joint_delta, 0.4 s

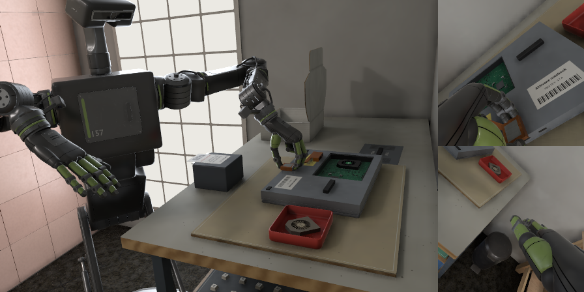R joints 98 57 -84 123 -93 66 -157, 417 -137 1004, -3 -3 -100, 70 71 -4, 29, tips 55 104 74, 27 143 97, 5 153 102, -17 145 98, -39 120 89. L joints 67 102 -74 136 51 -72 81, 343 434 916, 1 -1 -100, -80 -60 -1, 29, tips 15 -25 124, 24 -69 125, 7 -69 125, -9 -40 62, -21 -40 56. Torso joints 371. Base. Camera 1193 -136 1290, -88 37 -29, 41 91 -8

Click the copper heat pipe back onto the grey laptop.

Rt500500500i500500500m500500500r500500500l500502497 L522499547485559467455485t502480494i499511497m500511497r499500496l500499497 B500500500
